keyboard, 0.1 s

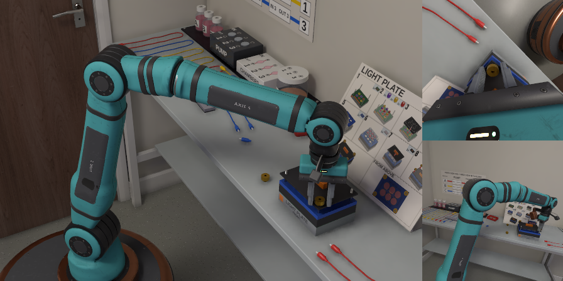R 251 1000 1213, 0 100 0, -99 0 15, 34. Base. Camera 1110, -1 56 83, 100 2 0

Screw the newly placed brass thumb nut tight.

> f1 q12
